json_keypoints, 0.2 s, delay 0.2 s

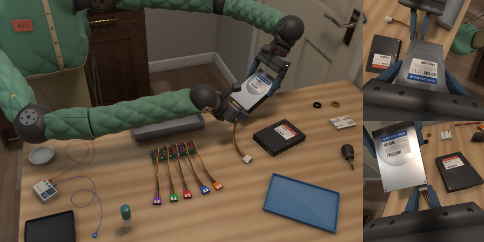R 624 607 68, -13 78 -62, 99 17 0, 22. L 570 699 130, 8 -42 -91, -99 -17 -1, 102. Camera 1407 99 863, -69 25 -67, 34 94 0
{"right": {"points": [640.1, 513.5, 142.3, 603.5, 603.0, 68.2, 644.9, 610.1, 68.2]}, "left": {"points": [560.8, 748.8, 238.8, 510.2, 688.2, 129.8, 630.2, 709.1, 130.5]}}

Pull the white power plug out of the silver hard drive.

{"right": {"points": [642.8, 507.6, 137.6, 616.6, 598.0, 62.3, 637.7, 601.6, 62.4]}, "left": {"points": [561.2, 749.6, 242.3, 516.2, 690.3, 132.9, 626.2, 710.4, 133.8]}}
